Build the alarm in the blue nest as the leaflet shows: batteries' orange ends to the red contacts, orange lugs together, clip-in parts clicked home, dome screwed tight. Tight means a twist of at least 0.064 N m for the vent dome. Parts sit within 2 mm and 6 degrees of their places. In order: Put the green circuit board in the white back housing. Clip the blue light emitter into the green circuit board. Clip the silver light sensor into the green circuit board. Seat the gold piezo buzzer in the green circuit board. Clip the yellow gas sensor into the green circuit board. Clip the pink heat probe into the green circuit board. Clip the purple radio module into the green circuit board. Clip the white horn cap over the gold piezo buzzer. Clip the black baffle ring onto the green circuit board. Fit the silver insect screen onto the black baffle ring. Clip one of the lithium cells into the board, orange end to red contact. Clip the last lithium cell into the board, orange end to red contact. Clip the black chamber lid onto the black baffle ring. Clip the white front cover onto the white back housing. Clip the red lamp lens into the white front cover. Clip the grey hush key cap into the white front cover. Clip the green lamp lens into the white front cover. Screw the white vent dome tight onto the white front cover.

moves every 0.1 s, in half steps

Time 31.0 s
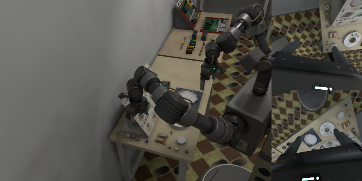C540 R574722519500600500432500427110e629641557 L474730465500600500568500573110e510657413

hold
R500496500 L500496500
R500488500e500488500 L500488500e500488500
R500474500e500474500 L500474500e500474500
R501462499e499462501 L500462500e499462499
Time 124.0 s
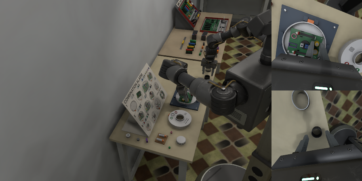C540 R607793633500600500588501453058e653687613 L556794567528595491469501405019e520694523

L491460486499498502500
L484452468499496504500
L468466442502492507500
L456488418503488510500
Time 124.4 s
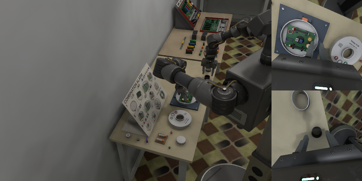C540 R607793633499600500588501453058e653687613 L552787559525597493473500404019e511688518

L448502405502486511500
L448504402502486511511e430488434
L448506402502486511500
L449506403501484513500
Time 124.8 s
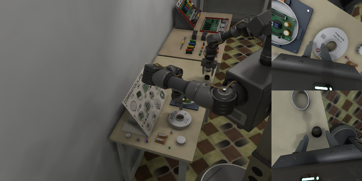C540 R607793632500600500588501453058e653687613 L541788539517598497483500401030e496686504

L448508402501484513500
L448508402501486513500
L446508401501486513500e455494430
L448506405501486513500e461494432
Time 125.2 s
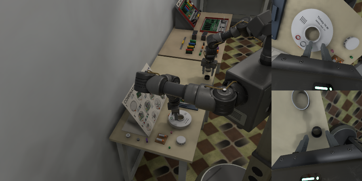C540 R606793632500600501588501453058e653687613 L530790519508600500494500400030e486686490

L453506411499486512500e469498438
L459506421499488512500
L467514436499492509500e479518447
L477518456499494504500e484532451
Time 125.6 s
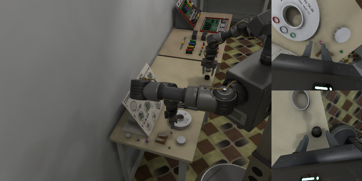C540 R607793632499600501588501453058e653687613 L522792504501600500502500400030e480687477

L486522475500496503500
L494518488
L498510496499500502500
hold
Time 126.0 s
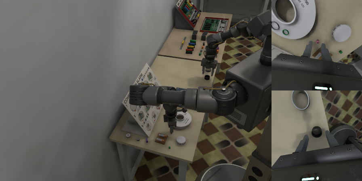C540 R607793632500600501588501453058e653687613 L521795502500600500503500400030e479691472

L502500501
hold
hold
hold
L500506497
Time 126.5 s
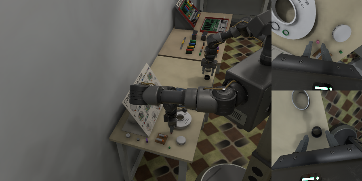C540 R607793632500600501588501453058e653687613 L521795502500600500503500400030e479691473

L501512496
L500522493
L501528496
L500524497
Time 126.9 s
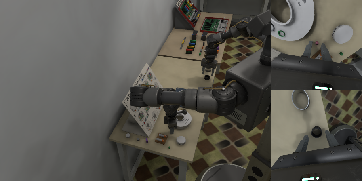C540 R607793632500600501588501453058e653687613 L521799501500600500503500400030e479694472

L500516500
L500508500
hold
hold
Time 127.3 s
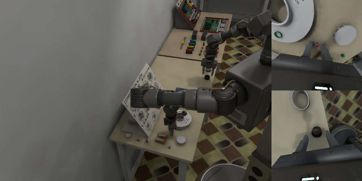C540 R607793633500600501588501453058e653687613 L521801501500600500503500400030e479696472

L500498500502500501470
hold
L500500500500500500500
hold
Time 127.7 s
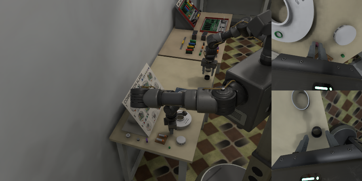C540 R607793632500600501588501453058e653687613 L521801501500600500503500400011e479696472

hold
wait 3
L500490500
L500474500
L504450505500502500500
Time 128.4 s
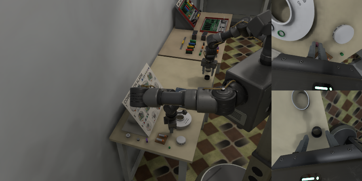C540 R606793633500600501588501453058e653687613 L521797501500600500503500400011e479694472

L510436517500508500500
L526444549500522500500
L541466579500534500500e535472588
L551484597500542500500e551484604
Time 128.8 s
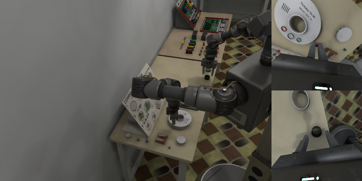C540 R607793632500600501588501453058e653687613 L527788512500600500485500401011e482687481

L553492603500544500500e558486604
L555496602500546500500e562492598
L553496601500546500500
L552494602500546500500
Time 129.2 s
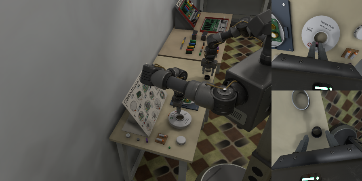C540 R607793632500600501588501453058e653687613 L538787533500600499454500411011e494685502

L553496601503544500500
L555496602503544500500
L554496602502544501500
L553496603500546500500
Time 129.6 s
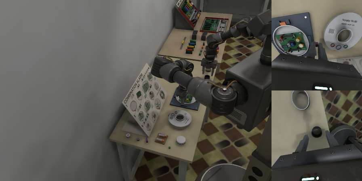C540 R606793633500600501588501453058e653687613 L549786554500600500429500430011e509685516

L553496603500546500500
L552494602503544500500e595490557
L551496599503544500500
L546500590502540501500
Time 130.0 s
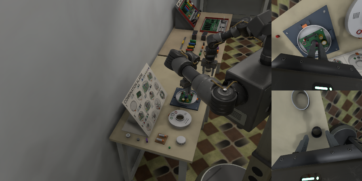C540 R607793633500600501588501453058e653687613 L559785575501600500411500455011e529683529

L543508581502536501500e595528532
L532522558502526501500e576544521
L518536533500516500500e555554510
L505536514
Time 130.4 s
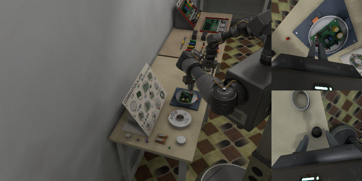C540 R607793633499600501588501453058e653687613 L565790585500600499404500471011e546691534

L500526503
L500512500
L498504499502500501500
hold
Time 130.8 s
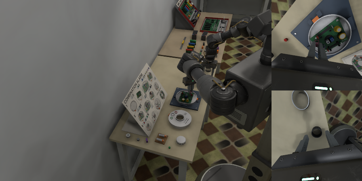C540 R607793633499600501588501453058e653687613 L565793586500600500404500471011e548694534

hold
hold
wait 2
L501504498
L501510498
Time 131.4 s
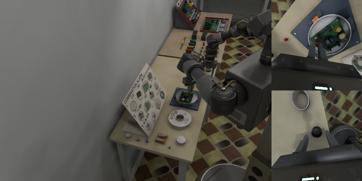C540 R607793633500600501588501453058e653687613 L565793586500600500404500471011e547694534

L500512500
L500510500
L500508500
L500508500
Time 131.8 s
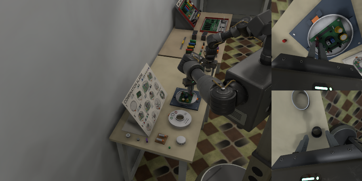C540 R607793633500600501588501453058e653687613 L565795586500600500404500471011e548696534

L500506500e503514500
L500506500e503516500
L498504499
hold
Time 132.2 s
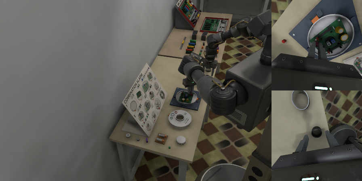C540 R607793632499600501588501453058e653687613 L565796586500600500404500471011e549698533

hold
L498508499
L500514500
L500518500
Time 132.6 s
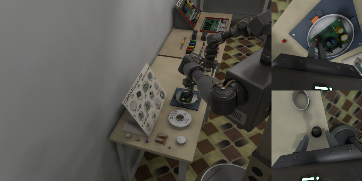C540 R607793632499600501588501453058e653687613 L565796586500600500404500471011e549698533

L500520500
L500520500
L500518500
L500508500
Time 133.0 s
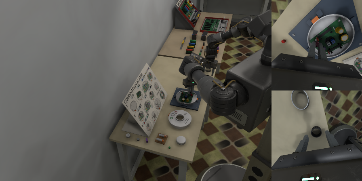C540 R607793632499600501588501453058e653687613 L565796586500600501404500471011e549699533

L498500499
L498496499
L500494500
hold
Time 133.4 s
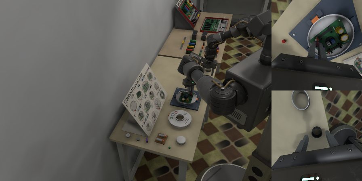C540 R607793633500600500588501453058e653687613 L565796586500600500404500471011e548698533

L498496499
hold
hold
hold
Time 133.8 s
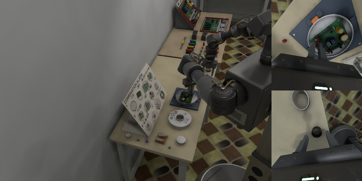C540 R607793633500600501588501453058e653687613 L565795586500600500404500471011e548698533

L500502500
L500504500
L500504500
L500504500498500499511
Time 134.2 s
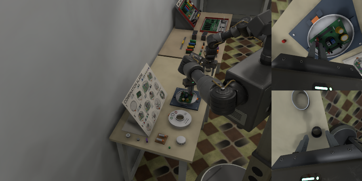C540 R607793633500600501588501453058e653687613 L565796586500600500404500471011e548698533

hold
hold
hold
hold
hold
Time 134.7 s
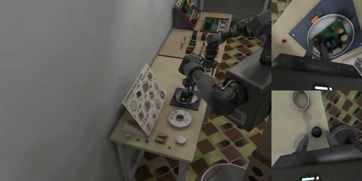C540 R607793633500600501588501453058e653687613 L565796586500600500404500471022e549699533

L500488500
L500474497
L495456486500492500500
L492448467500482500500
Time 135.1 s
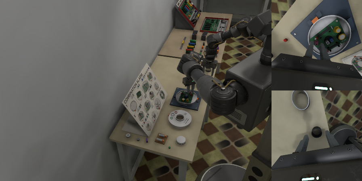C540 R607793633499600500588501453058e653687613 L565792585500600500405500469022e546695533

L483460435500462500500
L476482408498444499500
L472498393498434499500
L471504390498432499506e407504452
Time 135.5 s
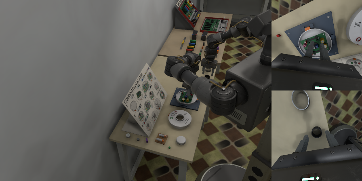C540 R607793632500600500588501453058e653687613 L561786569500600500421500439022e525693526

L472506386497432498500e415498450
L474506387497432498500e423492449
L474504387497432498500e427502444
L474506387497430498500e430512439
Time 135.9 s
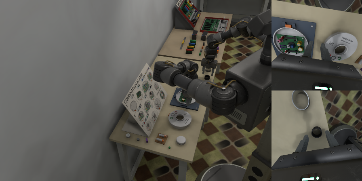C540 R607793633499600500588501453058e653687613 L555787546502600500458501409028e509692515

L472506386497432498500e434516437
L473506388498432499500e441500442
L473506388498432499500e445494443
L474504390500432497500e448504435
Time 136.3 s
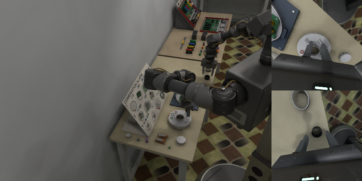C540 R606793633500600500588501453058e653687613 L549788523503600501506501400028e496694503

L473504391500432497500e449514428
L471504390500432497500e452516423
L466506394498432499500
L458506398498430499500
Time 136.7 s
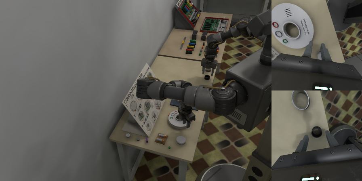C540 R606793632500600501588501453058e653687613 L543789501504600503551501414028e486696487

L441504408500428497500
L424504425501428498500
L405504448501432498500
L394504469500440500500
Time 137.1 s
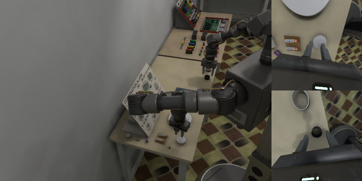C540 R607793632500600501588501453058e653687613 L529790485503600505587500450028e476696458

L387502492500448500500
L388502507500456500500
L386502513500458500500
L389504513500458500500
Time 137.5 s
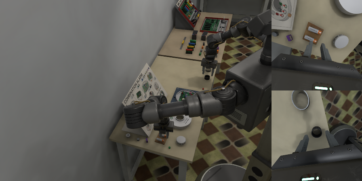C540 R607793633499600501588501453058e653687613 L506790485502600506598499482028e474691437

L396502511502462501500
L407502509502466501500
L425504507502472501500
L444508509502478501500
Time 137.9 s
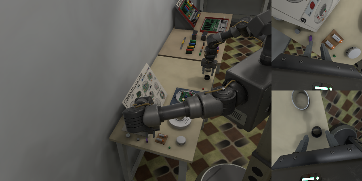C540 R606793632500600501588501453058e653687613 L486791487500600507600499507028e474690432

L466512505502488501500
L482514501500494500500
hold
L500504500
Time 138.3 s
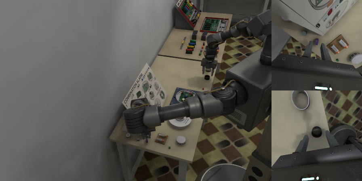C540 R606793632500600501588501453058e653687613 L481793488500600507599499513028e474691432

hold
hold
hold
L500506500500498503500
L500514500500496503500
